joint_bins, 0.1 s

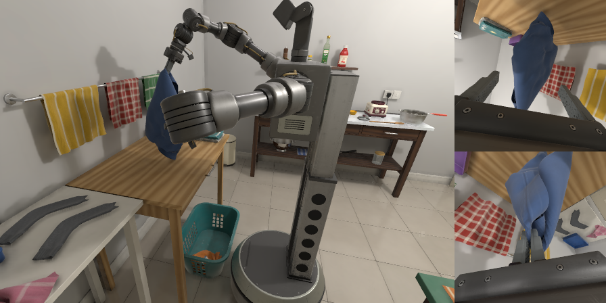R joints 122 15 -101 67 -72 18 94, 687 -114 593, 41 25 -88, -77 61 -19, 5. L joints 91 57 -115 128 2 -16 81, 520 127 402, 51 -79 -35, 84 55 0, 110. Torso joints 794. Base. Camera 129 993 714, 18 -89 -42, -98 -21 2

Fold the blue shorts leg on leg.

126 130 130 125 129 134 135 0 127 127 128 129 129 126 128 255 128 128 128 128
